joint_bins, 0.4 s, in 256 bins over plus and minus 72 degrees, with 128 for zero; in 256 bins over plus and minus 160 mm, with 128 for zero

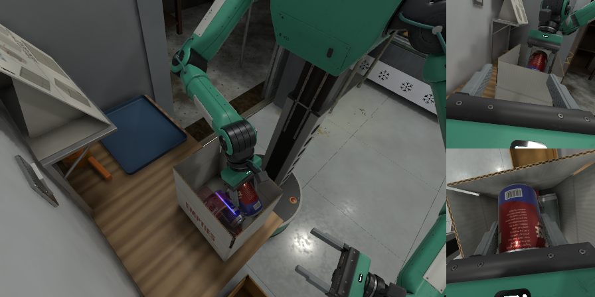R joints 46 6 -72 90 -130 79 -15, 494 145 1038, 2 34 -94, 100 -4 1, 65. L joints 4 50 -14 80 144 -76 76, 516 359 1107, 23 -97 0, -97 -23 0, 90. Torso joints 909. Base. Camera 794 288 1667, -47 -39 -79, -72 69 9

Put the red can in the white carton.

120 129 124 115 124 113 119 146 128 128 128 128 128 128 128 208 128 128 128 128
